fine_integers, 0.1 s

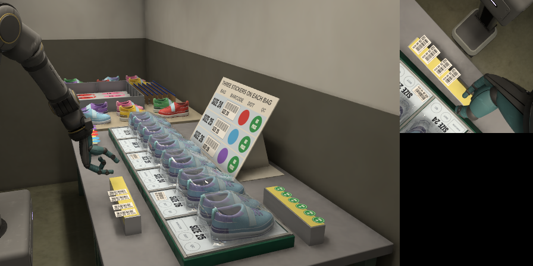R 388 240 79, 87 -2 -49, -49 0 -87, 11, tips 13 23 105, 13 57 106, 5 37 62. Base. Camera 234 -812 505, 35 89 -30, 93 -36 1
38836,23990,7880,-15739,15907,-9316,1120,1254,2282,10463,1278,5653,10583,531,3671,6202,0,0,0

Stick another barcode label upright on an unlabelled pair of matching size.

38795,23989,7900,-15745,15905,-9319,1121,1304,2273,10493,1264,5631,10581,527,3678,6219,-1833,-4520,0
